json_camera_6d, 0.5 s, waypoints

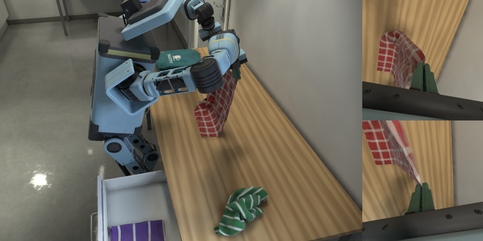R 260 -201 1376, 34 67 67, 91 -42 -4, 2. L 182 -392 1598, 33 67 67, 91 -41 -4, 3. Base. Camera 1893, 0 -77 -64
{"right": {"position": [0.260, -0.201, 1.376], "rotation": [-0.250, -0.619, 0.744, 0.908, -0.417, -0.042], "gripper": 0.002}, "left": {"position": [0.182, -0.392, 1.598], "rotation": [-0.244, -0.625, 0.741, 0.912, -0.407, -0.043], "gripper": 0.003}, "base": [0.000, 0.000, 0.000]}

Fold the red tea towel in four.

{"right": {"position": [0.260, -0.201, 1.376], "rotation": [-0.250, -0.619, 0.744, 0.908, -0.418, -0.043], "gripper": 0.004}, "left": {"position": [0.182, -0.393, 1.598], "rotation": [-0.244, -0.626, 0.741, 0.912, -0.408, -0.044], "gripper": 0.002}, "base": [0.000, -0.003, -0.141]}
